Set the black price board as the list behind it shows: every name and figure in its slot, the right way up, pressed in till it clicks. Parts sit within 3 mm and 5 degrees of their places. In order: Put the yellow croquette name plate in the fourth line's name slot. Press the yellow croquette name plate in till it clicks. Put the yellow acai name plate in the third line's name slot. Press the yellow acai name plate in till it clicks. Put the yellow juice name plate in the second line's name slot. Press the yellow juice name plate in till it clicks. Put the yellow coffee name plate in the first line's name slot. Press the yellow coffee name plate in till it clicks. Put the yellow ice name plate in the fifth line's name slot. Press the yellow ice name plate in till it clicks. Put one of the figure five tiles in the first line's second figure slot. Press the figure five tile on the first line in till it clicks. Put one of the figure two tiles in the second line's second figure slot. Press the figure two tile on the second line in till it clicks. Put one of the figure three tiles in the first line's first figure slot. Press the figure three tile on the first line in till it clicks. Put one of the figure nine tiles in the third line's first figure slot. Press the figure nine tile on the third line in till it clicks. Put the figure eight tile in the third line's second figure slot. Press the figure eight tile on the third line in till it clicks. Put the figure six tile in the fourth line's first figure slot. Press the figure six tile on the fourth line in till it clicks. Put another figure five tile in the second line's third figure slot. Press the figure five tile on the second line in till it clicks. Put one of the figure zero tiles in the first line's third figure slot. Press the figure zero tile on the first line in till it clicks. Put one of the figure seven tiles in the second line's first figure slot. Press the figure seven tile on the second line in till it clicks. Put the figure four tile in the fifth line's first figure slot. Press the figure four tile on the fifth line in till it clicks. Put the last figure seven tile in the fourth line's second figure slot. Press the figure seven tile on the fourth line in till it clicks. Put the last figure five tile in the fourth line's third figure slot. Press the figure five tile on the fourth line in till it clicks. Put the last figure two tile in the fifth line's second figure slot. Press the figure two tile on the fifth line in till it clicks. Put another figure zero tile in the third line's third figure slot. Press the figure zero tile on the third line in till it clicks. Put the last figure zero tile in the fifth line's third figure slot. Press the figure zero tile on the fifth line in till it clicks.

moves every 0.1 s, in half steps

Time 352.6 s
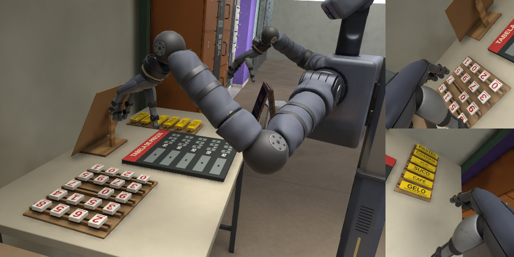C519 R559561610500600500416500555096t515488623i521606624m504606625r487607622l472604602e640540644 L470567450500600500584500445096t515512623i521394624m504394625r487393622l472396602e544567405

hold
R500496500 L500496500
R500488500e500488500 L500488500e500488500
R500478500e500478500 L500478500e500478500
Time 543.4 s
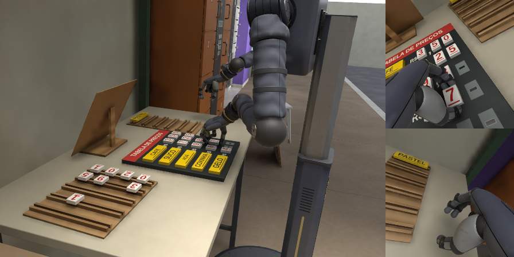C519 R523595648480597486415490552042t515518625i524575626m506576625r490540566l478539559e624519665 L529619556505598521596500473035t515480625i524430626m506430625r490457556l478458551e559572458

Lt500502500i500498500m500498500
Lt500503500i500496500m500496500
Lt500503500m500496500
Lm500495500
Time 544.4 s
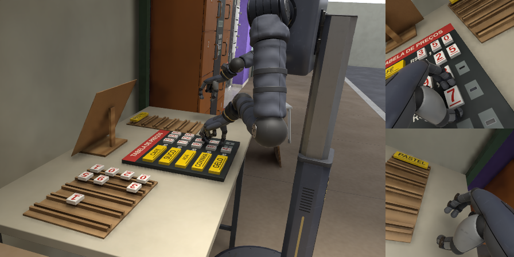C519 R523595648480597486415490552042t515518625i524575626m506576625r490540566l478539559e624519665 L529618556505598521596500473044t514483625i524426626m506423625r490457556l478458551e559572458

L476476506503500510500t500499500i500499500m500500501r500501502l500501502
L459490509506502520500m500502500r500501504l500501503
L468508506505502514500r500503505l501503504
L488524501r500501506l501501505
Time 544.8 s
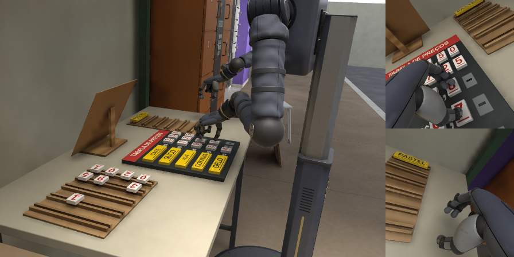C519 R523595648480597486415490552042t515518625i524575626m506576625r490540566l478539559e624519665 L523615557497597523596510472043t515483625i524425626m506424626r490459560l478460554e557572458

L498528500r500500504l500500503e496500500
L502536498t501498500r500499503l500500503e496500500
L500538498r500500502e500502500
Le502502500
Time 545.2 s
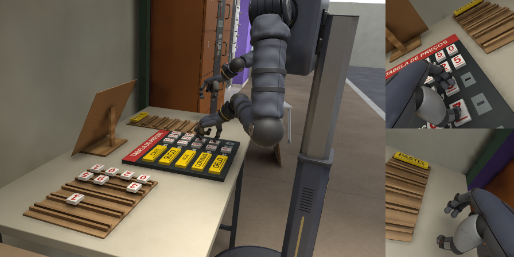C519 R524595647480597486415490552042t515518625i524575626m506576625r490540566l478539559e624519665 L524616558498597525596509472041t514480623i524425626m506424625r490459564l478461558e556572458

Lt502501501
L496534498498498504500l500500501
Lt503501502
L496530498
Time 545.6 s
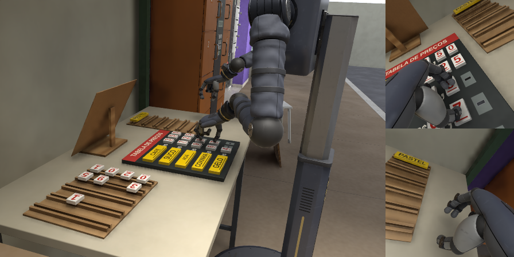C519 R524595647480597486415490552042t515518625i524575626m506576625r490540566l478539559e624519665 L523616557499597524596508472041t514481623i524425626m506424625r490460565l478461559e556572458

L496504500t502502502
L496476500t502502502
L498454502
L502446500t499500500r500500501e498498500
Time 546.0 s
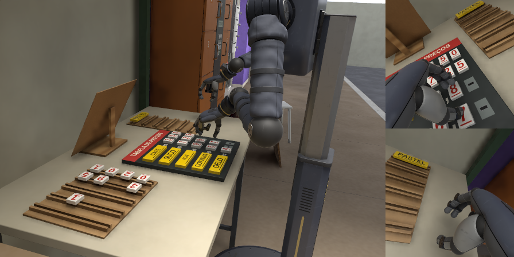C519 R523595648480597486415490552042t515518625i524575626m506576625r490540566l478539559e625519665 L523610558498597523596509472043t516483625i524425626m506424625r490460565l478461559e556573458

L502466498t499499499
L500488498
hold
hold
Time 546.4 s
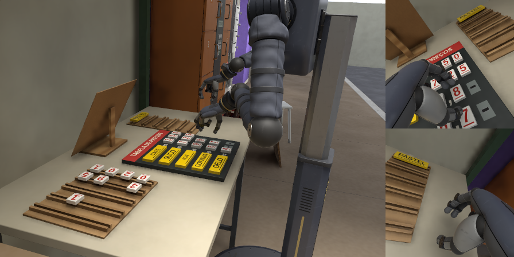C519 R523595648480597486415490552042t515518625i524575626m506576625r490540566l478539559e625519665 L523607557497597524596510472042t516482624i524425626m506424625r490460566l478461559e556573459

hold
Lt499503501i499496501m500505498
Lt499513501i497486501m499520487
Lt500523500i495476499m499527471
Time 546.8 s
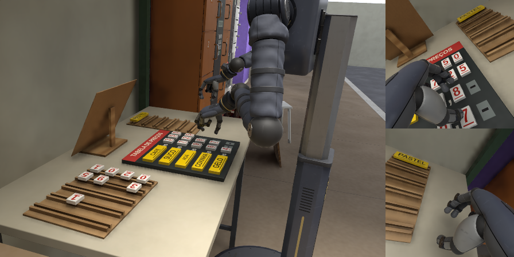C519 R524595648480597486415490552042t515518625i524575626m506576625r490540566l478539559e624519665 L523607557497597524596510472048t515489626i522415627m505438617r490460566l478461559e556573458

Lt500525498i494476497m500525456
Lt500518497i494484497m501513468
hold
Lt500504499m501501494
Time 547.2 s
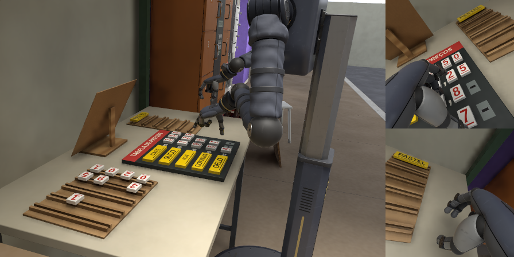C519 R523595648480597486415490552042t515518625i524575626m506576625r490540566l478539559e624519665 L523607557497597524596510472070t515511623i515394624m506457579r490460566l478461559e556573458

Lm500500495
Lm500499496
L496500496500498500500t500490501i500504501
L478500480502490500500t500483502i500511502
